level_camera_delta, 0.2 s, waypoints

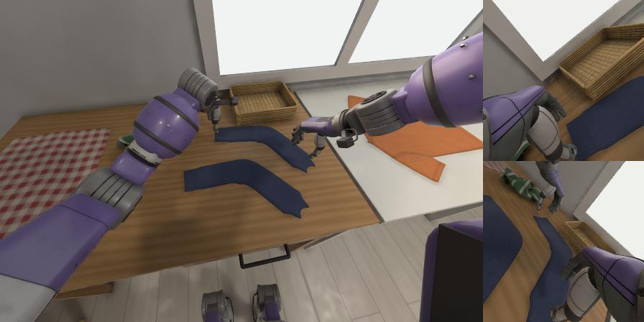R 202 395 339, 0 100 0, -57 0 82, 52, tips 15 13 124, 21 80 125, 4 80 125, -12 81 122. L -91 398 459, 0 100 0, 7 0 -100, 52, tips 15 -14 124, 21 -80 125, 4 -81 125, -12 -81 122. Base. Head -6 54. Camera 1259, 0 81 59, 100 0 0

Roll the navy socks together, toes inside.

R497543503500499500501t500500500i500501500m500500500r500500500 L518540512500500500501t500500500i500499500r500500500 B500500500 E500500
